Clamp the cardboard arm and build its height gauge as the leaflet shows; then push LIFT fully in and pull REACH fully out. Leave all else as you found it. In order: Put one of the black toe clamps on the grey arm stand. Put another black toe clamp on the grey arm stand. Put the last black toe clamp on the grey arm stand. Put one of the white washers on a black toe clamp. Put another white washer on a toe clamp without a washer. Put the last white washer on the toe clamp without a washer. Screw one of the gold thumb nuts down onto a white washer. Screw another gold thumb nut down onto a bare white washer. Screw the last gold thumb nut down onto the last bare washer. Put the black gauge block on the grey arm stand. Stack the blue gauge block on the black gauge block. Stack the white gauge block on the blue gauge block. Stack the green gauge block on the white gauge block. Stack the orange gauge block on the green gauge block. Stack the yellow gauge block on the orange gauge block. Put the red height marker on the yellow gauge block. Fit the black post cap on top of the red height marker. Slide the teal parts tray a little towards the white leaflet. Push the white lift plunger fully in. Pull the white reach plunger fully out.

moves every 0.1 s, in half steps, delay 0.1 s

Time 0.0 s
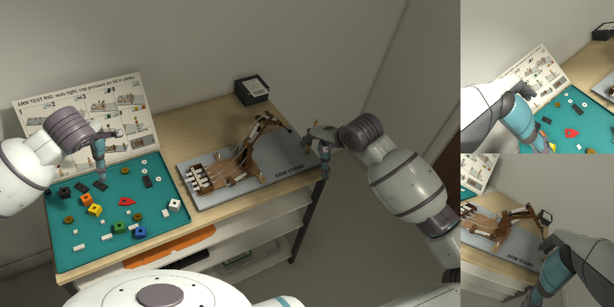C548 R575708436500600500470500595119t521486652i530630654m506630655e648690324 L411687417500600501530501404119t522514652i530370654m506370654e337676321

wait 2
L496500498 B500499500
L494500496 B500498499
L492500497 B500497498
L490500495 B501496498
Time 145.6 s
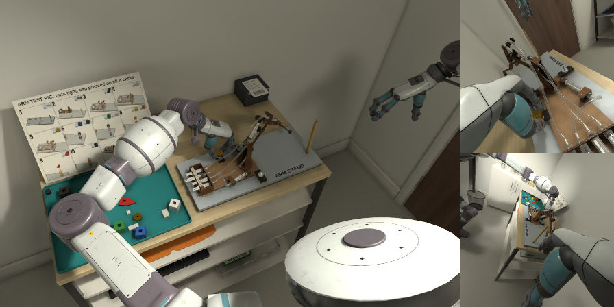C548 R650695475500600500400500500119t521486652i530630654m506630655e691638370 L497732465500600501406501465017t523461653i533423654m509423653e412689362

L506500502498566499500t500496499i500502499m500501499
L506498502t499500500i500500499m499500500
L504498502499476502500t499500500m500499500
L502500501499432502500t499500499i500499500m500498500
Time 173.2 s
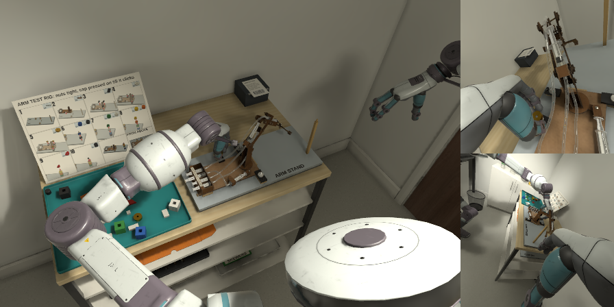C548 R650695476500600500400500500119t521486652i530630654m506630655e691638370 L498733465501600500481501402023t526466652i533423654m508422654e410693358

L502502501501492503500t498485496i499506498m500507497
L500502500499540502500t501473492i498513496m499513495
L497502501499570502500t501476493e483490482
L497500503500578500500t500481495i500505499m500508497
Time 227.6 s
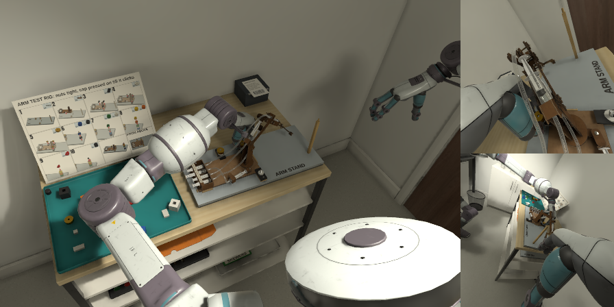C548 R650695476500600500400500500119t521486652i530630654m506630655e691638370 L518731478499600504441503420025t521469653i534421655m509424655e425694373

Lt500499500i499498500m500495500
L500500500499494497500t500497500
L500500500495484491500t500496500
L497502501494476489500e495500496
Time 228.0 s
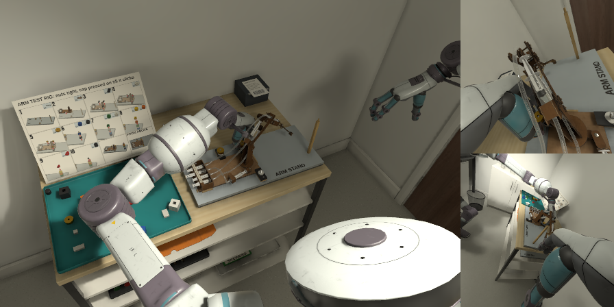C548 R650695476500600500400500500119t521486652i530630654m506630655e691638370 L518731478501600503444503417029t521468653i534418655m509419655e425694373

L497502501493470486500
L498502499493468486500
L498502499493468486500
L499502502493472486500t500496500i500505500m500504500
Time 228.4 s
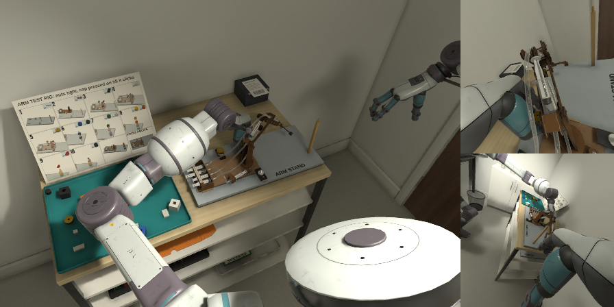C548 R650695476500600500400500500119t521486652i530630654m506630655e691638371 L518732478511599499464503407028t521466653i534418655m509418655e424695372

L500504500494476489500t501496499i500503499m500502499
L502502501497496492500t502487497i499506498m500505498
L503502503499532497500t503479494i499508497m500508496
L502500505500558500500t503478494i499508498m500508497e512498512
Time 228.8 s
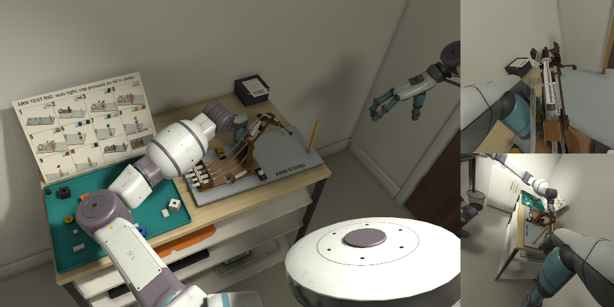C548 R650695475500600500400500500119t521486652i530630654m506630655e691638371 L518732478518598496471501404021t521464653i533423654m509422653e423697371

L504500506500566500500t503478493i499508498
L506498507500568500500t501478493i499508497m500506498
L506498507501572498500t500480494i499507498m500504499
L506500507499578497500t499482495i499506498
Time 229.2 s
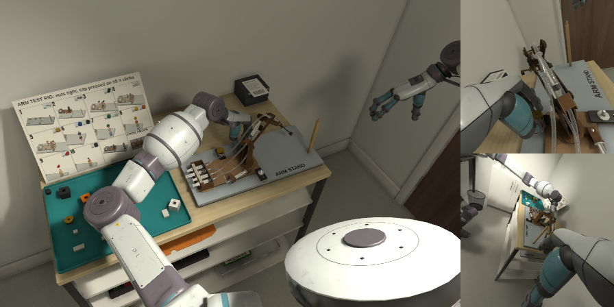C548 R650695475500600500400500500119t521486652i530630654m506630655e691638371 L518732478513598488430500429017t523462653i533424653m509425652e427698375

L508498506500582500500t499484495i499505499m500502499
L508498506500570500500t499492498i499503499m500501499e574484552
L508498506500546500500t500499500i500501500m500501500
L505498504500506500500t500500499i500499500m500499500
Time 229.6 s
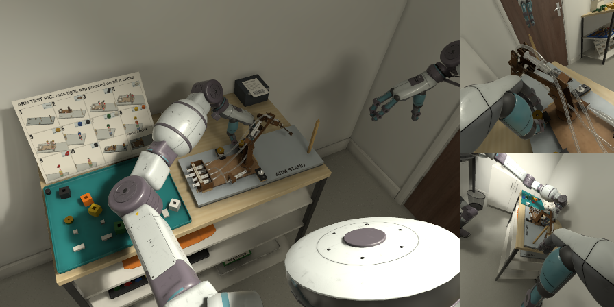C548 R650695476500600500400500500119t521486652i530630654m506630655e691638371 L518732478506598483403501474018t523464653i533424654m509425652e441698384

L501500503500456500500t499499500
L496500498500426500500t499498499i500498500m500498500
L497498497500422500500i500498500m500498500e427496451
L499500497501428498500i500499500m500498500
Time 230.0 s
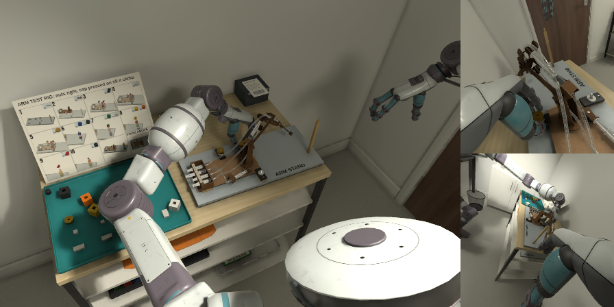C548 R650695476500600500400500500119t521486652i530630654m506630655e691638371 L518732479511598485418500443023t522467653i533423654m509424652e435699380

L501500498503432499500
L500500496503434499500
L499500497503436499500e472484480
L499500497502446501500t499499500i500500501m500500502
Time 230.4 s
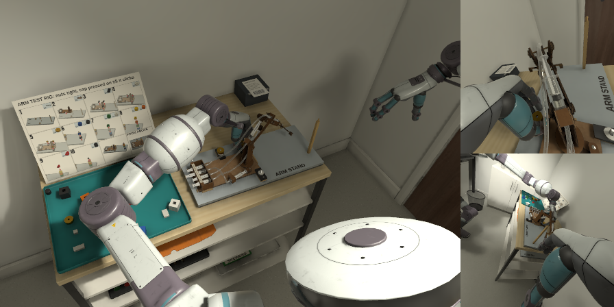C548 R650695476500600500400500500119t521486652i530630654m506630655e691638370 L519732478518598492457500410024t522467653i533422654m509422652e425697373

L501498498502464501500t500496499i500499500m500498501
L502500501502496501500t500486497i500503499m500502500
L501502503502534501500t502477494i499508498m499507497
L500502504500558500500t503472491i499511497m499510496
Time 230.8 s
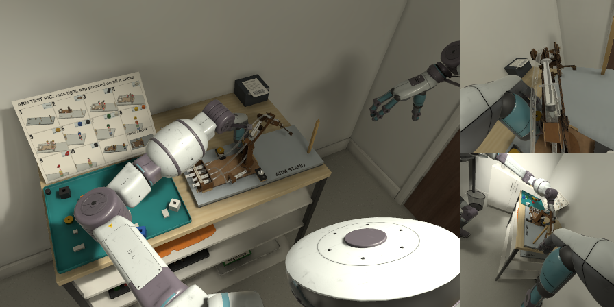C548 R650695475500600500400500500119t521486652i530630654m506630655e691638370 L519732478519598495471501404021t522464653i533423653m509423653e423695371

L501500507500566500500t502476493i499507498m500507497
L503500508500568500500t500478493i499507498m500507498
L505500509500572500500t498480494
L506500507500576500500t498481494i499506498m500505498e561500547
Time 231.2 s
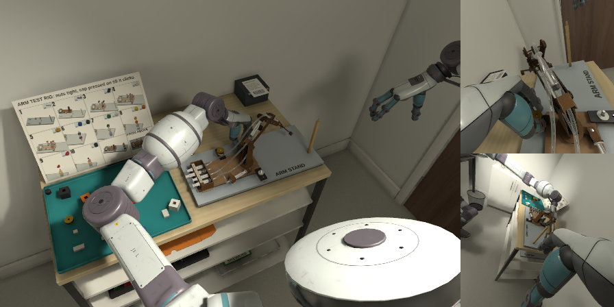C548 R650695475500600500400500500119t521486652i530630654m506630655e691638371 L518732478513598488430501429017t525462653i534425653m508425653e427697375

L508500508500582500500t497483495i499504499m500503499e577492555
L508500508500572500500t498491498i499502500m500502500e576490551
L507500505498546499500t500499500i500501500m500501500
L505500504498504499500t500500499i500500499m500499500
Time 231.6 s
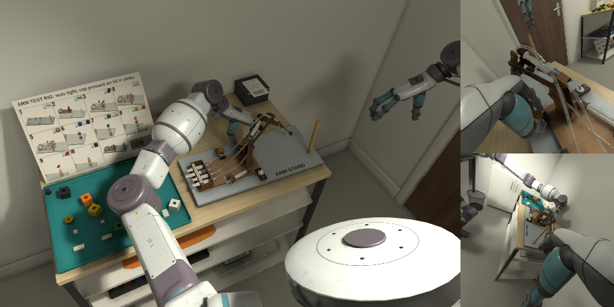C548 R650695475500600500400500500119t521486652i530630654m506630655e691638371 L518732478505598483403501474018t525464653i533425654m508425653e440697384

L501500503500456500500t499500500i500499500m500498500
L497500501500428500500t499498499i500498500
L496500498500422500500t499498499i500498500m500498500e427494451
L499500497503426499500i500498500m500498500
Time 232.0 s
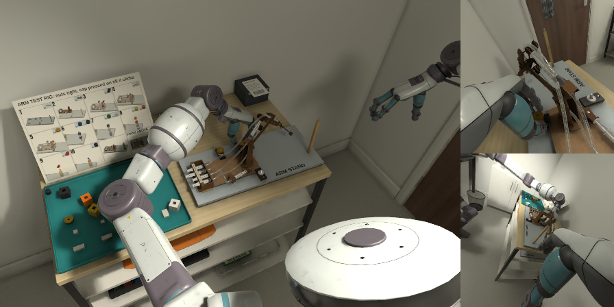C548 R650695475500600500400500500119t521486652i530630654m506630655e691638371 L519732479511598484418500443023t524467653i533424654m508424653e435698381

L500500496503432499500t501498499
L500500496503436499500
L499500497503436499500t501498500e475484481
L499500497500446500500t497500500i500500501m501501501
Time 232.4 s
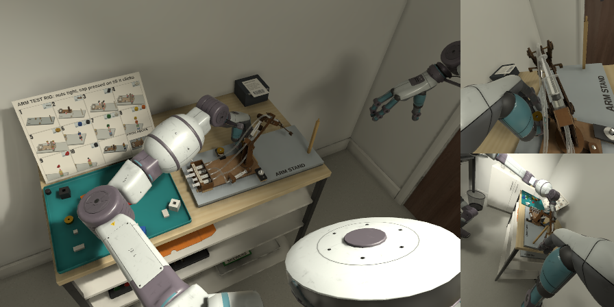C548 R650695475500600500400500500119t521486652i530630654m506630655e691638370 L519732478517598492457501410024t524467653i533422654m508422653e424695373

L501498498500464500500t498497500i500499501m501499501
L499500502502494501500t499488497i499503499m500503499
L501502503502534501500t501477494i499510497m499509497
L500502504500558500500t502472491i499512496m499511495
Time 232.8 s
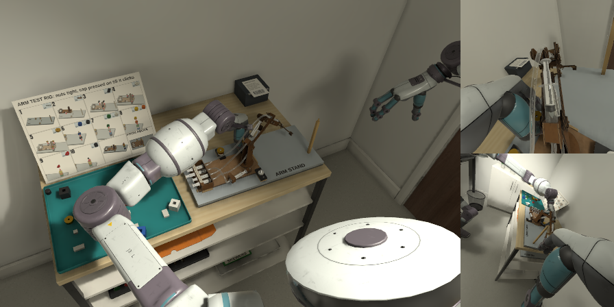C548 R650695475500600500400500500119t521486652i530630654m506630655e691638370 L519732478519598496471501404021t522465653i533424654m509423653e422694371

L500500506500566500500t501474492i499509497m500509496
L503500508500568500500t500476492m500509496
L503500508500572500500t499478493i498506498m500508497e546506536
L505500509498578499500t498480494m500507498
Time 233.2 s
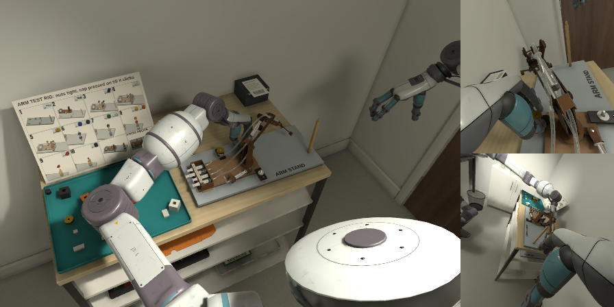C548 R650695475500600500400500500119t521486652i530630654m506630655e691638370 L518732478513598488430501429017t525463653i533426653m509425652e427696375

L506500507498582499500t497481495i499505499m500505499
L506500507500570500500t498490497i500503499m500502499
L507500505500546500500t499500500i500501500m500500499
L505500504498524499500t499500500i500500499m500499500
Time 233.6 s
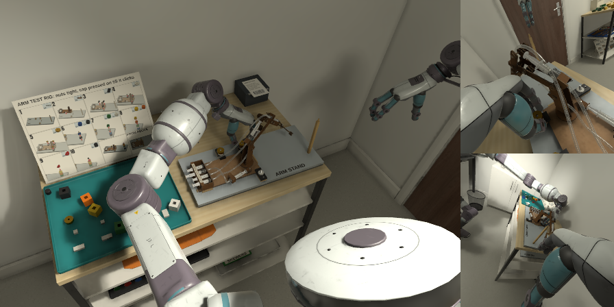C548 R650695476500600500400500500119t521486652i530630654m506630655e691638371 L519732478505598483403501474018t526464653i533426653m509426653e440697384

L503500503498510499500t499500500i500499500m500498500
Lt499499499m500498500
Lt499499499i500499500m500498500
Li500499500
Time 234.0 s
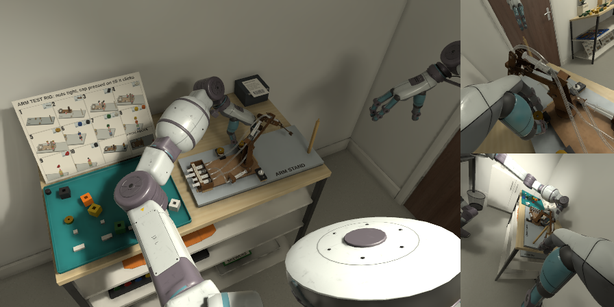C548 R650695476500600500400500500119t521486652i530630654m506630655e691638370 L519732478504598482402501481022t526466653i533424653m509424652e444696387

L501498503500482500500e479494489
L499500502500446500500t499498499
L494498500502424501500t499496499
L495500496503422499500
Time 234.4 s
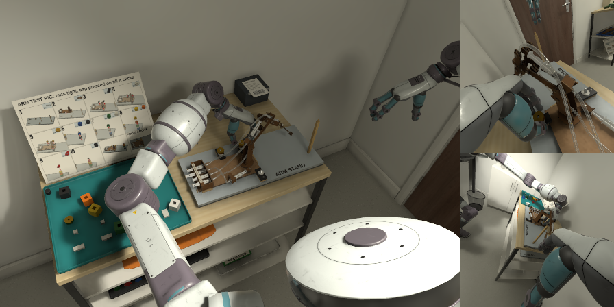C548 R650695476500600500400500500119t521486652i530630654m506630655e691638371 L519733479508598483410500456024t524468653i533424653m509423652e439696384

L498500495501426498500t501496499e437488454
L500500496501432498500t501495499
L501500498503436499500
L499500497503436499500t501496500
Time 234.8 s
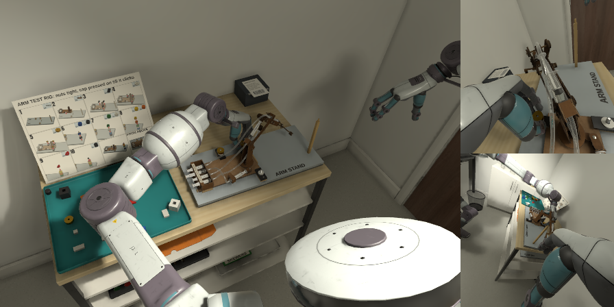C548 R650695475500600500400500500119t521486652i530630654m506630655e691638370 L518732478516598490446500416022t524466652i533424653m509423652e425694374

L499500497503446499500t498501501i500499501m500500502e485486489
L501500498502464501500t499494500m500500501
L502502501500494500500t500483495i499505498m500505498
L501502503500532500500t502472491i498511496m500510495
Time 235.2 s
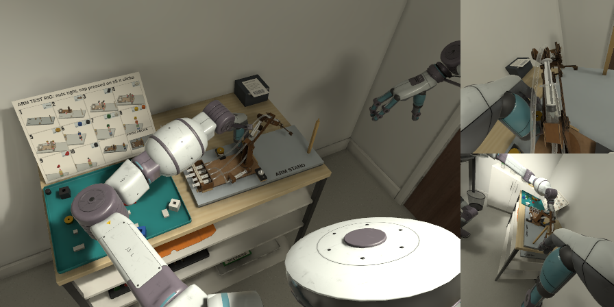C548 R650695475500600500400500500119t521486652i530630654m506630655e691638370 L518732478519598497476501403022t522465653i533423654m509423654e422691371

L502502505499558502500t502476492i499509497m500508496
L501500507500566500500t502477493i499508498m500509497
L503500508500570500500t501478493m499508498
L503500508500572500500t500479493
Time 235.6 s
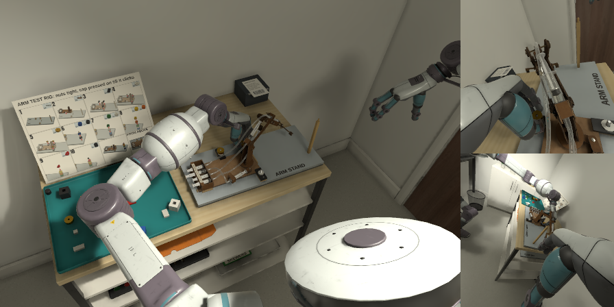C548 R650695475500600500400500500119t521486652i530630654m506630655e691638370 L518732478515598489440501420017t523463652i533426653m509425652e424693373

L506500507500576500500t499480494i499506498m500506498e560506544
L506500507498582499500t498482495i499505499m500504499e577498554
L506500507498572499500t499491498i500502499m500502499e578496552
L507500505500548500500t500500499i500501500m499500500e556494536
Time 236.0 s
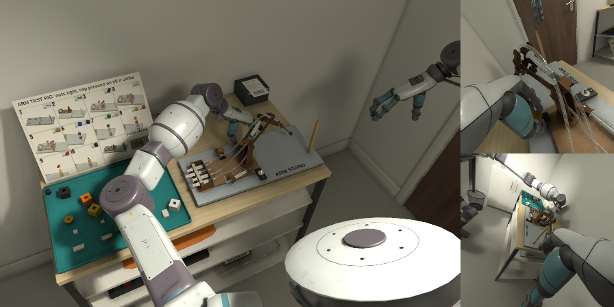C548 R650695475500600500400500500119t521486652i530630654m506630655e691638370 L519732478507598483406501465017t524463653i533426653m509426653e436695382

L503500503500504500500t499500500i500499500e508498506
L499500502500456500500t499500500m500499500e454502470
L496500500500428500500i500498500m500498500
L496500498501422498500t499498499m500498500
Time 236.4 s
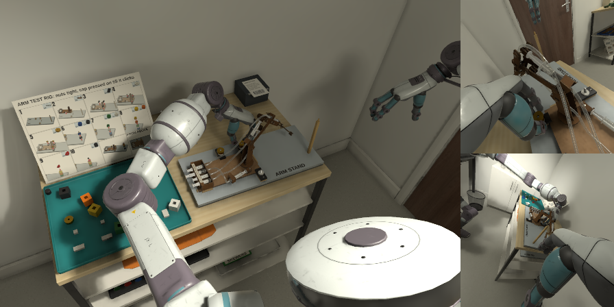C548 R650695476500600500400500500119t521486652i530630654m506630655e691638371 L519732479508598484410500456022t524467653i533424654m508426653e438695383

L499500497501426498500i500499500m500498500e438486455
L500500496501432498500t501498499
L500498496503434499500
L499500497503436499500t501497499
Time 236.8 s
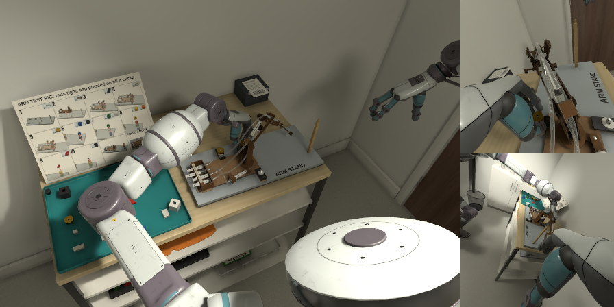C548 R650695476500600500400500500119t521486652i530630654m506630655e691638370 L518732478516598490446500416023t523467653i533423653m508424653e425692374

L499500497500446500500t498500500i500500501m501499501
L501500498500464500500t499494499e494490498
L500502500502496501500t500483497i499505499m500504499
L501502503502534501500t502473492i498510496m500510496
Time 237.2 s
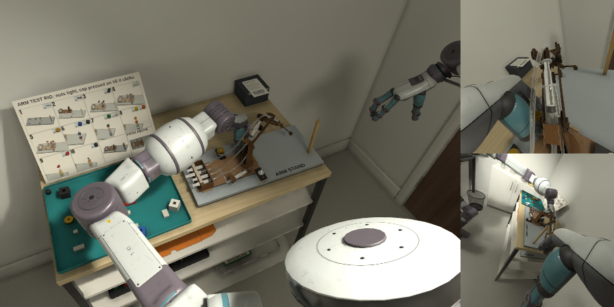C548 R650695475500600500400500500119t521486652i530630654m506630655e691638370 L519732478519598496476501403022t522466652i534423654m509423654e422690372

L500500504500558500500
L501500509498566499500t501478494m500509497
L503500508500568500500t500480494i499508498
L506500507500572500500t498480494i499507498m499507498e546512534
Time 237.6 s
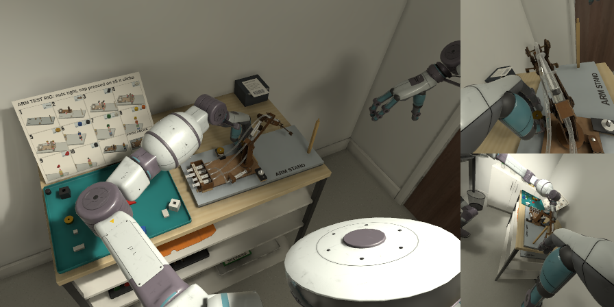C548 R650695475500600500400500500119t521486652i530630654m506630655e691638370 L518732478515598489439501421017t525463653i533425653m509426653e424692373

L506500507500576500500t497481494m500505498e562508545
L506500507498582499500t497484496i500505499m500504499e579504554
L506500507498572499500t498492498i500502499m500502499e580500553
L506500507498546499500t500501500i500501500m500501500e557496534
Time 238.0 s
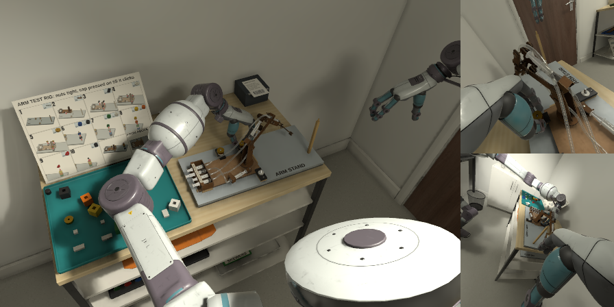C548 R650695475500600500400500500119t521486652i530630654m506630655e691638370 L519732478507598483406501466017t525464653i534426654m509426653e436694382

L503500503500504500500i499499500m500499500e508498506
L499500502500456500500e455500473
L496500500500428500500t499498499i500499500m500498500
L497500497501424498500t499498500i500499500m500498500
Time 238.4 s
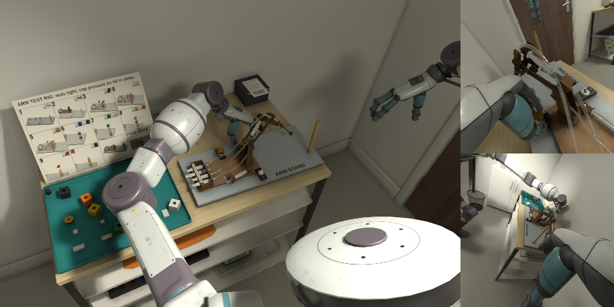C548 R650695476500600500400500500119t521486652i530630654m506630655e691638371 L519732479508598484410500456022t525467653i533424654m509425653e438693383

L500500496501426498500t500499500i500498500m500498500
L500500496501430498500e450476464
L499500497503434499500t501498499i500499500
L499498497503436499500
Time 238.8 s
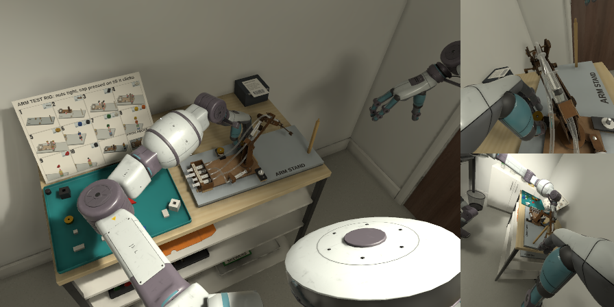C548 R650695476500600500400500500119t521486652i530630654m506630655e691638370 L518732479516598490446500416024t524467653i533422654m509423653e425690374

L499500497501448498500t498498500i501501501m500499501
L499500497500464500500t498492499i500501500m500501500
L500500500501494503500t499482496i499505498m500505498
L503500503501534503500t502473492i498510497m499510496
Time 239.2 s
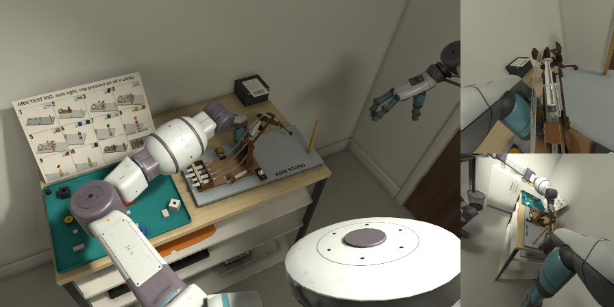C548 R650695475500600500400500500119t521486652i530630654m506630655e691638370 L518732478519598496477501403022t522465653i533423654m509423654e421688372

L502500505500558500500t502477493i499507498m500508497
L501500507501566498500t501480494m500506498e521510517
L503500508500570500500t499482495
L506500507498572499500t498483495i499505498m500504499
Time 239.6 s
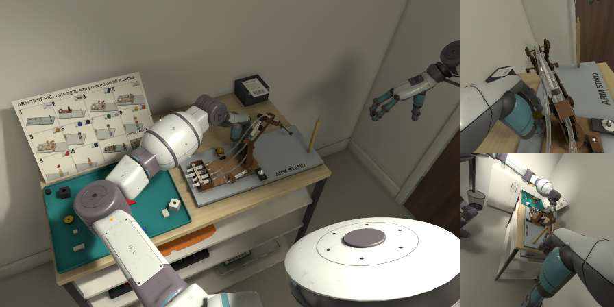C548 R650695475500600500400500500119t521486652i530630654m506630655e691638370 L518732478515598490439501420017t525463653i533425654m509426653e423690373

L506500507498576499500t497484496i500504499m500503499
L506500507500582500500t497486496i500503499m500502499
L507500505500572500500t498493498i500502499m500501499e576498551
L507500505498548499500t500501500i499501500m500501500e556490536
